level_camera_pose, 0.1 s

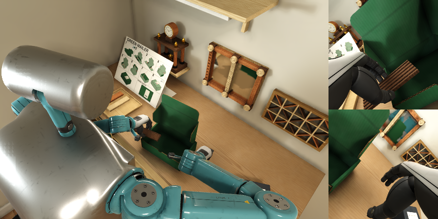R 155 841 483, 6 100 7, 64 -9 76, 68, tips 15 5 124, 21 88 125, 4 88 126. L -86 875 680, 19 98 9, -50 17 -85, 31, tips 15 -22 125, 20 -67 125, 4 -67 125. Base. Camera 1000, 0 73 69, 100 0 0
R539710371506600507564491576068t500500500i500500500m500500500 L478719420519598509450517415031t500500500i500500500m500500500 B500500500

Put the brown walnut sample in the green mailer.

Rm500499500 L489719416518598505442515420016t502479495i500513496m500506498
